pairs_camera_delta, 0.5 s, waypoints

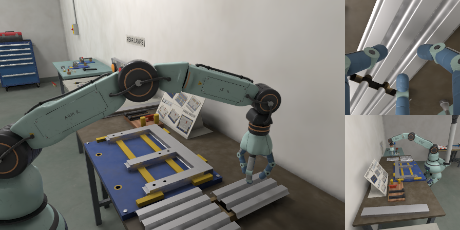R 251 188 808, -1 93 36, 50 32 -80, 43, tips 0 -29 146, 25 15 147, -26 15 147. Base. Camera 1347, -1 -93 -37

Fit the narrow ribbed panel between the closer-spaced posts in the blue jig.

position x=+2 y=+53 z=+14 rotation rx=+0.2 ry=+0.9 rz=-0.8 grip=+1 thumb thumb_x=+0 thumb_y=+0 thumb_z=+0 index index_x=+0 index_y=+0 index_z=+0 middle middle_x=+0 middle_y=+0 middle_z=+0
